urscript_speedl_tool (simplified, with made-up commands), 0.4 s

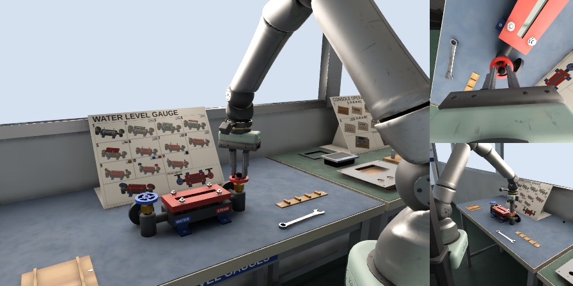R 69 296 847, 0 100 0, -91 0 41, 23. Camera 1262, 0 24 97, 100 0 0

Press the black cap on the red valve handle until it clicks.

speedl(in_tool([0.000, 0.000, -0.012, 0.00, 0.00, 0.00]), a=5)
rq_move(186)
